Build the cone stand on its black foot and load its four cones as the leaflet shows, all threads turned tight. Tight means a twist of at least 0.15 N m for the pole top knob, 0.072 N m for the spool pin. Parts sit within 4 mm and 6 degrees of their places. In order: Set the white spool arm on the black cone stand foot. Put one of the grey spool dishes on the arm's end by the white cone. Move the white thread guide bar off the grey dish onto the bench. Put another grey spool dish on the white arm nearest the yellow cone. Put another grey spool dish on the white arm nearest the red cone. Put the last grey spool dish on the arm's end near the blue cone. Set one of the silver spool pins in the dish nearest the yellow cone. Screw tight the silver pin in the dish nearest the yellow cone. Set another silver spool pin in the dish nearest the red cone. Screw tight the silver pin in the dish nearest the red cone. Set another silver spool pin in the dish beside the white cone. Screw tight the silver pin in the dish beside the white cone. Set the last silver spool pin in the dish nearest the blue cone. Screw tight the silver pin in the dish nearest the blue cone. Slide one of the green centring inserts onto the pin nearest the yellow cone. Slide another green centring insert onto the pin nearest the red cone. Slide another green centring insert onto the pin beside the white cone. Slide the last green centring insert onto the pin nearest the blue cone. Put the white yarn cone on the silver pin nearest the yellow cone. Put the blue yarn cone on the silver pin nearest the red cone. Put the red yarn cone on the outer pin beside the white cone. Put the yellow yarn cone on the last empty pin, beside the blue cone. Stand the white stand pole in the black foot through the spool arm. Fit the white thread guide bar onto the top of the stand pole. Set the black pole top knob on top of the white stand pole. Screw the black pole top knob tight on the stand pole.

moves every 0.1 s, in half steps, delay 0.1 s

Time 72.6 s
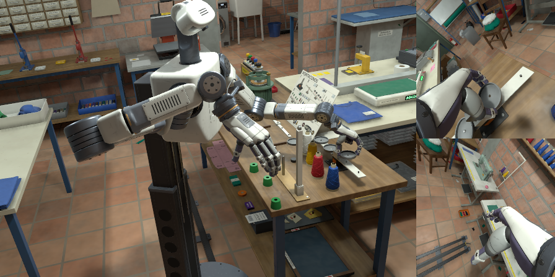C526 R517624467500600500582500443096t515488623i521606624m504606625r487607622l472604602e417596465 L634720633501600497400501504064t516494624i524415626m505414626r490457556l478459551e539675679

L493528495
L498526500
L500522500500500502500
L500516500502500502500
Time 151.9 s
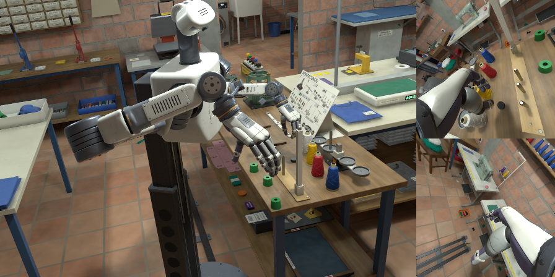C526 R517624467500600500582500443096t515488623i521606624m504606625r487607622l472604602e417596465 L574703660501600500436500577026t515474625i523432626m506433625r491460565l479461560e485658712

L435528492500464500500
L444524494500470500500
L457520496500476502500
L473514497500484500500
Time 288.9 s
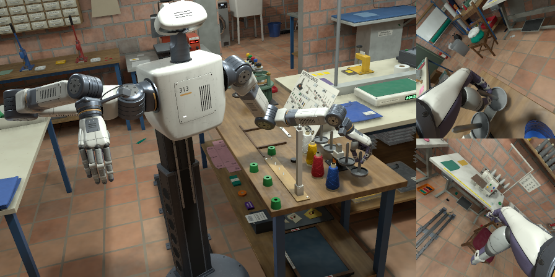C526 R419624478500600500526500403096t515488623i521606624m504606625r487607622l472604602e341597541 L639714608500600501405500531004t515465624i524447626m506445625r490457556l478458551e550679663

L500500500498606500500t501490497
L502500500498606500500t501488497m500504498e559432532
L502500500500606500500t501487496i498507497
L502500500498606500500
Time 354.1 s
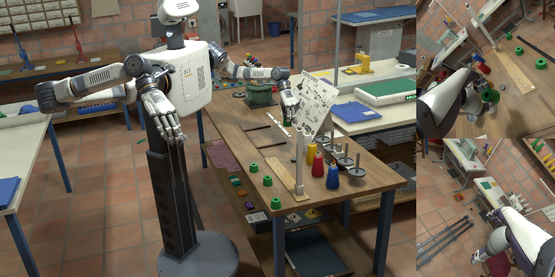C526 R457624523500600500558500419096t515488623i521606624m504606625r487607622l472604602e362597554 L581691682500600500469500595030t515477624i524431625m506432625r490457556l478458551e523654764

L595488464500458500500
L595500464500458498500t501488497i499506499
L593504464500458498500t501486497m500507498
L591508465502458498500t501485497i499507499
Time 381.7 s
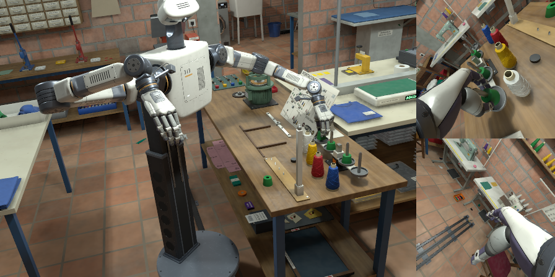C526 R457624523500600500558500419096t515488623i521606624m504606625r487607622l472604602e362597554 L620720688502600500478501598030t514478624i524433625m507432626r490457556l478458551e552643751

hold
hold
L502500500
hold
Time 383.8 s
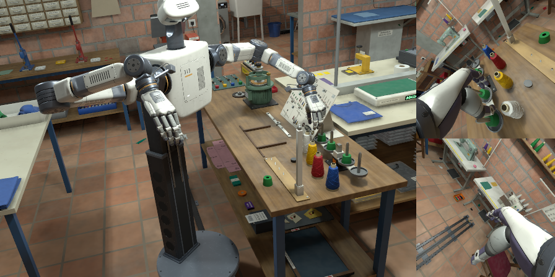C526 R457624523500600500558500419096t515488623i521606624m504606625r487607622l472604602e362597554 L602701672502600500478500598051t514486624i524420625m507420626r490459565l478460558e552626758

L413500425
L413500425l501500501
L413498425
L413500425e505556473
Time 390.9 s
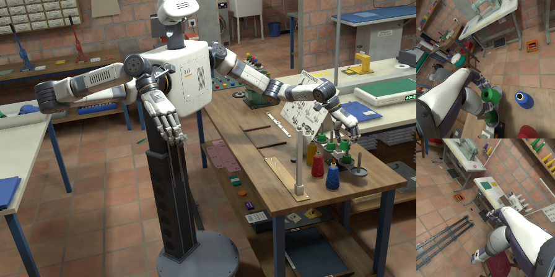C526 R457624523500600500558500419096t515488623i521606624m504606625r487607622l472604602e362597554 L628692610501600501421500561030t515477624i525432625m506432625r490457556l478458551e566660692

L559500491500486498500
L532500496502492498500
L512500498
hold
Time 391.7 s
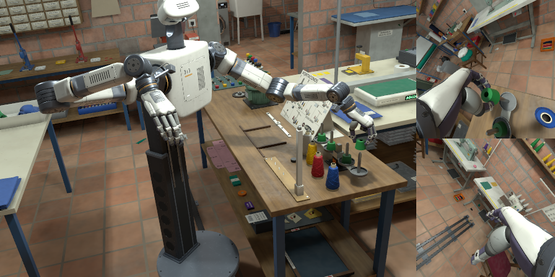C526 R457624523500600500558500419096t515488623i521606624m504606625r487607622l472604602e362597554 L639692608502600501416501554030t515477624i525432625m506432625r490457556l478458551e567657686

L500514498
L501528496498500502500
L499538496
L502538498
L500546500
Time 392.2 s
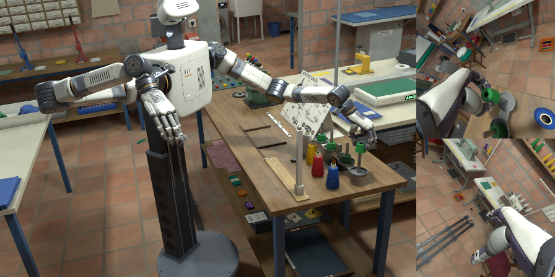C526 R457624523500600500558500419096t515488623i521606624m504606625r487607622l472604602e362597554 L639697608501600501416500554030t515477624i525432625m506432625r490457556l478458551e566659685

L500556500
L500566500e491512496
L500570500
L500568500
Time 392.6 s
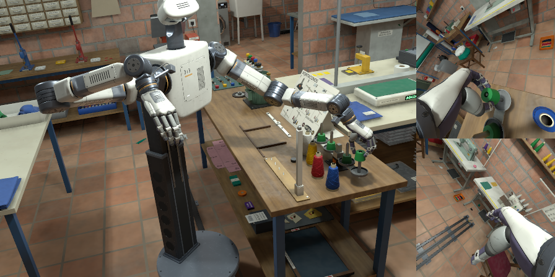C526 R457624523500600500558500419096t515488623i521606624m504606625r487607622l472604602e362597554 L639709608501600501416500554030t515477624i525432625m506432625r490457556l478458551e564661684

L500564500
L500550498
L500536500
L500520500
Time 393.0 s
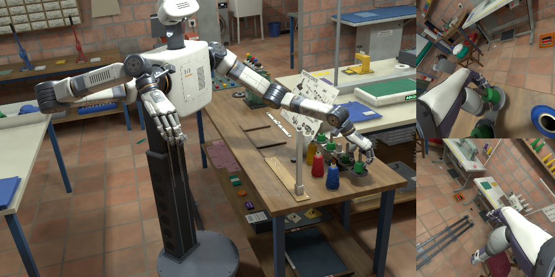C526 R457624523500600500558500419096t515488623i521606624m504606625r487607622l472604602e362597554 L639720608501600501416500554030t515477624i525432625m506432625r490457556l478458551e562663681

L502510500t502486497i498507498m501506498
hold
hold
L500500500
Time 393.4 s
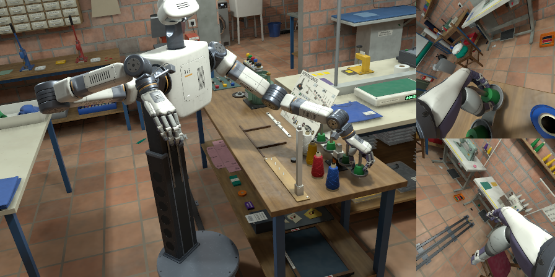C526 R457624523500600500558500419096t515488623i521606624m504606625r487607622l472604602e362597554 L639722608501600501416500554030t515477624i524432625m506432625r490457556l478458551e562663681

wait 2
Lt501487497i499506498
L500500500t501494499i499503499m500503499
L500498500t500501500i500499500m500499500
L500494500t500503500i500497500m500497500
L500476500t500504500i500496500m500495500
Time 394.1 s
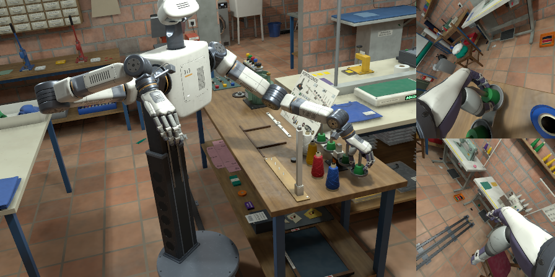C526 R457624523500600500558500419096t515488623i521606624m504606625r487607622l472604602e362597554 L639722608501600501416500554033t515479625i524430625m506430625r490457556l478458551e562663681

L500450500t500511500i500488500m500488500r500501502l500501501
L500424500t500509500r500500504l501502505
L500408502t500506500m500493500r500501504l500502503
L497404507500502500500t500501500i500498500r500503505l501502506
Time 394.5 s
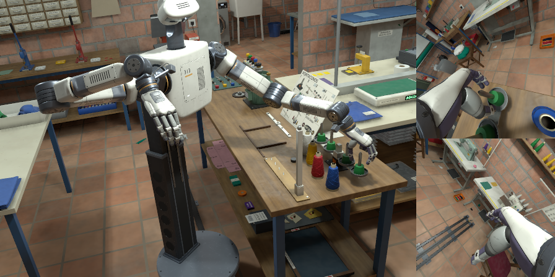C526 R457624523500600500558500419096t515488623i521606624m504606625r487607622l472604602e362597554 L639709608501600501416501554054t515488625i524419625m507419625r490457560l478460554e564661684

L491412518500506500500r500503504
L475442551500520500500r500502504l501501504
L461474583500532502500e499504612
L451500605500540502500r500500502
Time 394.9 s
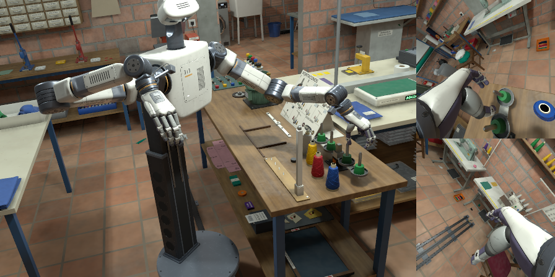C526 R457624522500600500558500419096t515488623i521606624m504606625r487607622l472604602e362597554 L636697614502600501420501560054t515488625i524419625m507419625r490460564l479461558e566660691

L449502609500542502500l500500501
L447502610500544502500r500499501
L447502606500544502500
L447502606500544502500
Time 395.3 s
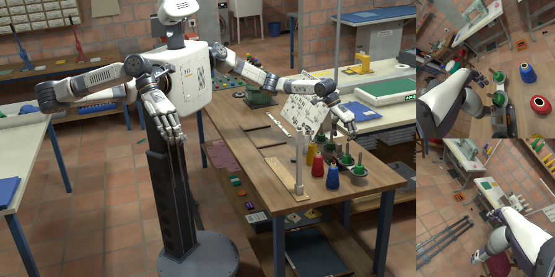C526 R457624523500600500558500419096t515488623i521606624m504606625r487607622l472604602e362597554 L625696637501600501443500582054t515488625i524419625m507419625r490460565l479461560e562659722

L447502608500544502500
L449502609498542502500
L449504607498542502500
L449508607500542502500
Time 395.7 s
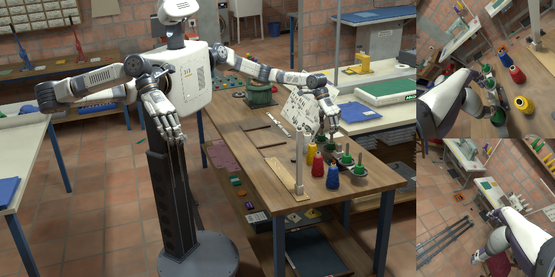C526 R457624523500600500558500419096t515488623i521606624m504606625r487607622l472604602e362597554 L614697658501600500469500595054t515488625i524419625m507419625r490460566l479461560e555650743

L449514605500542502500
L453526598500540502500
L458536589500536502500
L469538571500528502500
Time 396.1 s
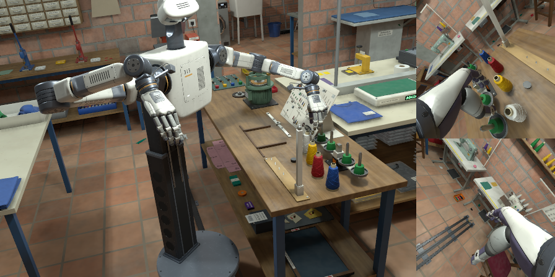C526 R457624523500600500558500419096t515488623i521606624m504606625r487607622l472604602e362597554 L605701677501600500495500600054t515488625i524419625m507419625r490460566l479461560e549639756

L477532551500518502500
L489520527500510500500
L496508509500504500500
hold
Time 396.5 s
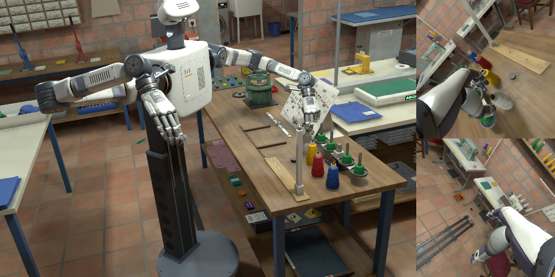C526 R457624523500600500558500419096t515488623i521606624m504606625r487607622l472604602e362597554 L602705684501600500504500600054t515488625i524419625m507419625r490460566l479461560e546637759

hold
hold
L500520502
L498540502
L498556500500500502500
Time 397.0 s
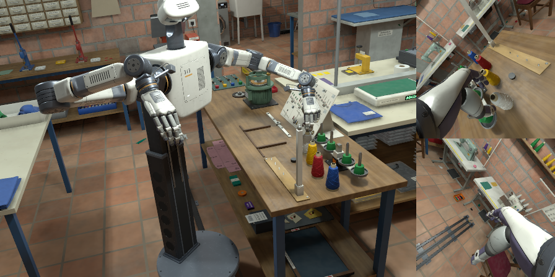C526 R457624523500600500558500419096t515488623i521606624m504606625r487607622l472604602e362597554 L601707684500600500504500600054t515488625i524419625m507419625r490460566l479461560e546640758

L502556500
L502554500
L500544500
L500528500
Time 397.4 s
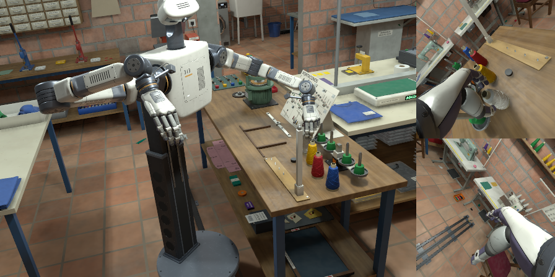C526 R457624523500600500558500419096t515488623i521606624m504606625r487607622l472604602e362597554 L602717684499600500504500600054t515488625i524419625m507419625r490460566l479461560e545646756

hold
L500500500
hold
hold
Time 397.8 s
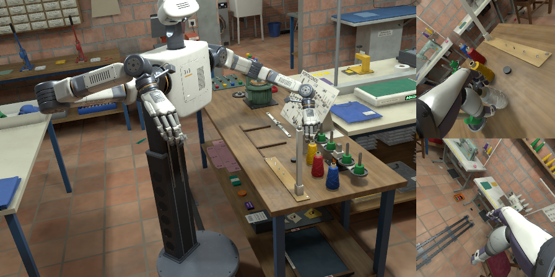C526 R457624523500600500558500419096t515488623i521606624m504606625r487607622l472604602e362597554 L602720684499600500504500600054t515488625i524419625m507419625r490460566l479461560e545648754

L500500500t500495500i500505500m500505500
hold
Lt500495500i500505500m500505500
Lt500496500i500505500m500505500
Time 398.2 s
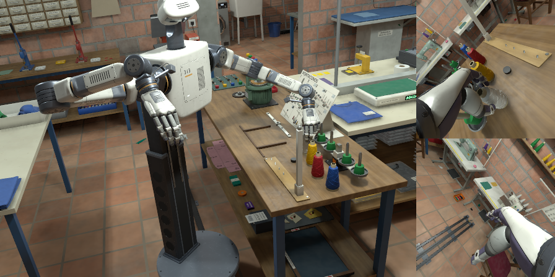C526 R457624523500600500558500419096t515488623i521606624m504606625r487607622l472604602e362597554 L601720684499600500504500600045t515484625i524424625m507424625r490460566l479461560e544648755

Lt500496500i500505500m500505500
Lt500496500i500505500m500505500
Lt500495500i500505500m500505500
Lt500495500i500505500m500499500
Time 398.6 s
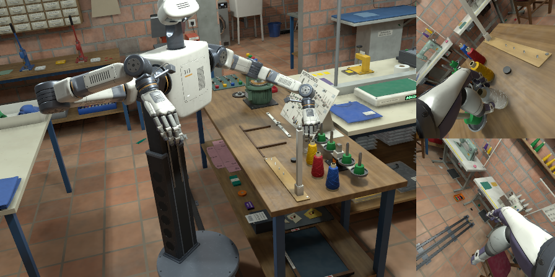C526 R457624523500600500558500419096t515488623i521606624m504606625r487607622l472604602e362597554 L601720684499600500504500600036t515480625i524429625m507428625r490460566l479461560e544648755

Lt499500500i500502500m500499500
Lt500489498i499504499m500505498r500500499l500500499
Lt501479495i498509498m499511497r500500497l501500497
Lt502482496i499507498m499509498
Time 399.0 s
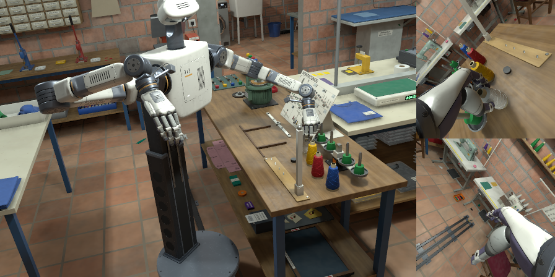C526 R457624523500600500558500419096t515488623i521606624m504606625r487607622l472604602e362597554 L601720684499600500504500600034t515479625i524430625m507429625r490460565l478461559e544648755

L500492500t502482495i499508498r500500497l501499497
L500476500t502480494i499509497m500509497r500500497l501499497
L500464500t502479494i499511497m500512496
L500460500t502479494i498512497r500500497l500500498
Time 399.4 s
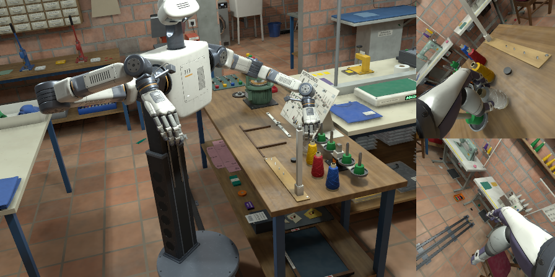C526 R457624523500600500558500419096t515488623i521606624m504606625r487607622l472604602e362597554 L602717684500600500504500600032t515477624i524431625m506429625r490460561l479460555e545646756

L500468500t502477494i498512497m500513496r500500497l500500498
Lt502474493i498514497m500514496l500500498
L500494500t502471491i498515496m500515495r500499498l500499498
hold
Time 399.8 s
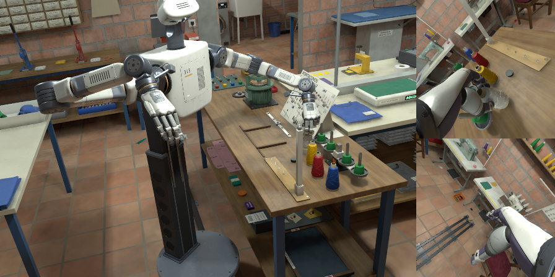C526 R457624523500600500558500419096t515488623i521606624m504606625r487607622l472604602e362597554 L601713684499600500504500600031t515477624i524431625m506430625r490459558l479460552e545643757

Ll500499499
L500496500r499499499l500499499
L502478498
L504454497
L505424495r500499499
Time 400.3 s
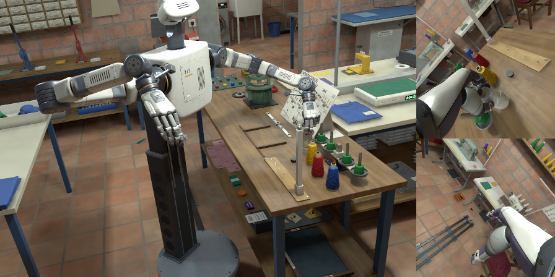C526 R457624523500600500558500419096t515488623i521606624m504606625r487607622l472604602e362597554 L602709683499600500504500600031t515477624i523431625m507430625r490458557l478459551e546641758

L505408495e515432515
L507392495e517424513
L511388492e516428509
L517392485
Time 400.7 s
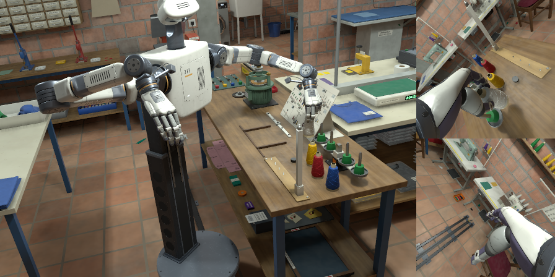C526 R457624523500600500558500419096t515488623i521606624m504606625r487607622l472604602e362596554 L603689682500600500504500600031t515477624i523431625m507430625r490458556l478459551e549628760

L530402476500500498500
L542430466e528546462
L550464460e535586438
L554484453500500500500e541586425
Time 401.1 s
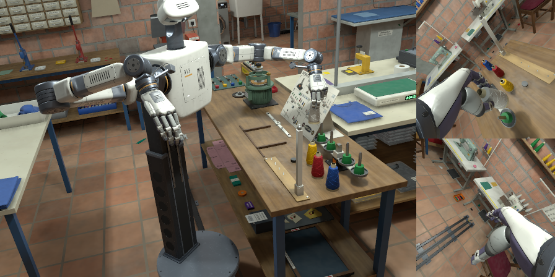C526 R457624523500600500558500419096t515488623i521606624m504606625r487607622l472604602e362597554 L610675676500600500504500600031t515477624i523431625m507430625r490458556l478459551e554633754

L563494447500500498500
L567502443
L556512451499500496500
L540518464
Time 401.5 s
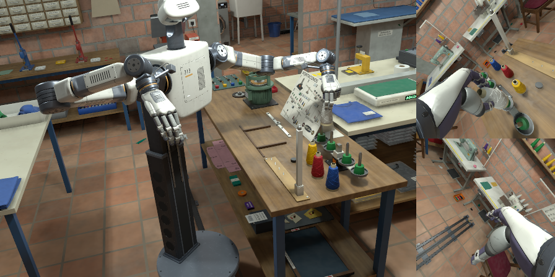C526 R457624523500600500558500419096t515488623i521606624m504606625r487607622l472604602e362597554 L621675667501600499504500600031t515477624i523431625m507430625r490458556l478459551e561642741

L521516482
hold
hold
hold
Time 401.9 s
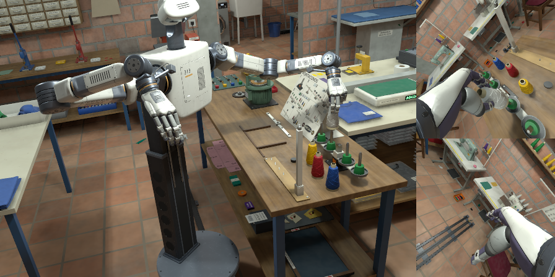C526 R457624523500600500558500419096t515488623i521606624m504606625r487607622l472604602e362597554 L625678664502600499504500600031t515477624i523431625m507430625r490458556l478459551e564645734

hold
hold
L499512504
L499526506
L499536506
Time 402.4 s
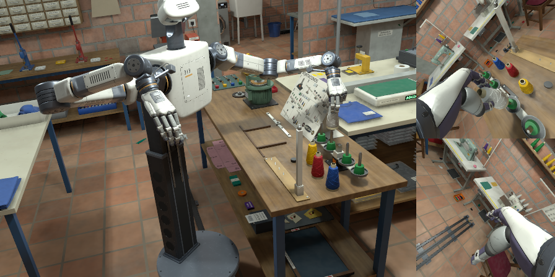C526 R457624523500600500558500419096t515488623i521606624m504606625r487607622l472604602e362597554 L625679664502600499504500600031t515477624i523431625m507430625r490458556l478459551e563646735

L500536502
L500544500
L500556500
L500564500
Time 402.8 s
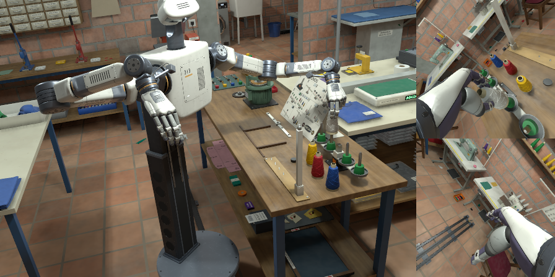C526 R457624523500600500558500419096t515488623i521606624m504606625r487607622l472604602e362597554 L625687665502600499504501600031t515477624i523431625m507430625r490458556l478459551e562649734

L500568500
L498566500
L498560500
L500548500
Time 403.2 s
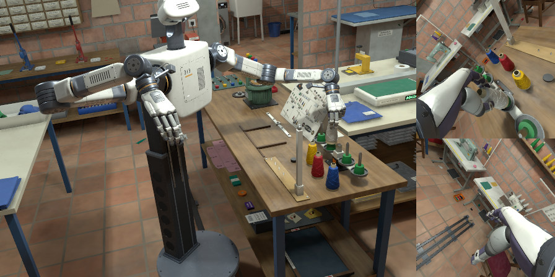C526 R457624523500600500558500419096t515488623i521606624m504606625r487607622l472604602e362597554 L625700665502600499504501600031t515477624i523431625m507430625r490458556l478459551e560654732

L500534500
L500520500
L500508500
hold
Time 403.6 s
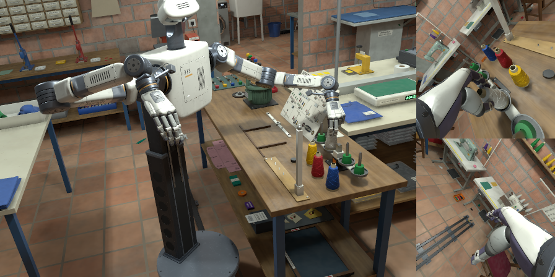C526 R457624523500600500558500419096t515488623i521606624m504606625r487607622l472604602e362597554 L625707665502600499504501600031t515477624i523431625m507430625r490458556l478459551e559655731

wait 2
Lt501485497i499507499m499508498
Lt500499500i500501500m500501500
Lt500502500i500498500m500498500
L500496500t500504500i500496500m501496500
L500478500t500509500i500489500m500489500r500501502l500501501
L500456498t500510500i500489500m500489500r500503503l501503503
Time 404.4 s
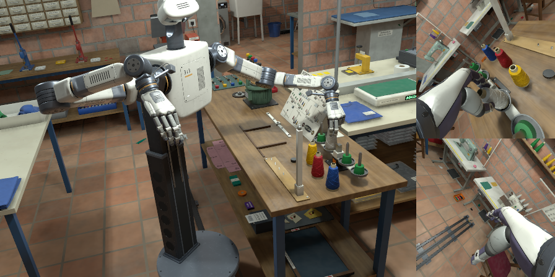C526 R457624523500600500558500419096t515488623i521606624m504606625r487607622l472604602e362597554 L625706665502600499504501600037t515480625i524429625m506428626r490458556l478459551e560655731

L497436486500498500500t500506500i500492500m500493500r500502506l500502505
L492430469498494500500i500497500l500501503
L485436440500486500500t500499500r500500503l500500502
L478452417500480502500r500500502l500499503
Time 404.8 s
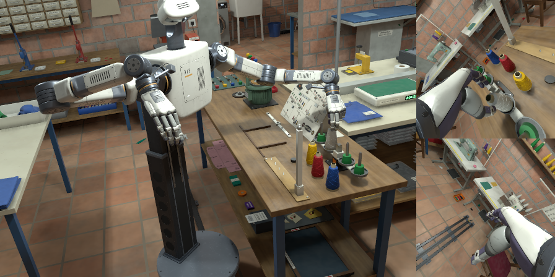C526 R457624523500600500558500419096t515488623i521606624m504606625r487607622l472604602e362597554 L625696662502600499502501600055t515489625i524419626m507418626r490460561l478461555e561652732

L475466399500476502500r500500502
L474476395500474502500r500500502
L474486393500474500500r500500502l501500501
L472496393500474500500r500500502
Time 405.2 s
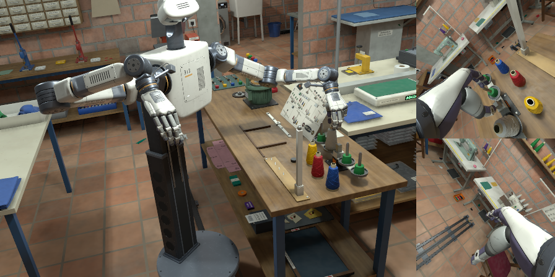C526 R457624523500600500558500419096t515488623i521606624m504606625r487607622l472604602e362597554 L620688642501600500485500599054t515488625i524419626m507418626r490460564l478460558e564654723

L472510393498474500500
L472522395498474502500l500501501
L476540403500476502500
L477554411500478502500
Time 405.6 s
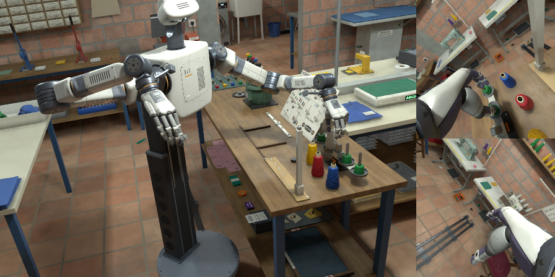C526 R457624523500600500558500419096t515488623i521606624m504606625r487607622l472604602e362597554 L614690621500600500468500595054t515488625i524419626m507418626r490460566l479461559e565660710

L481562420500480500500
L484560434500484500500
L486550448500488500500
L489538463500490500500
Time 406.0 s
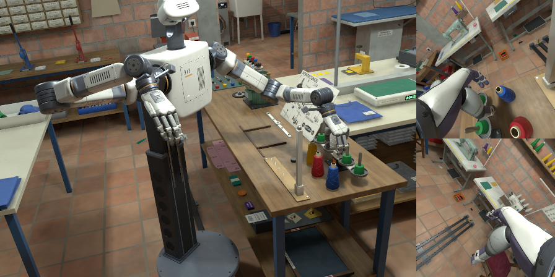C526 R457624523500600500558500419096t515488623i521606624m504606625r487607622l472604602e362597554 L611702606499600501457499590054t515488625i524419626m507418626r490460566l478461559e562665699

L494520479
hold
hold
hold
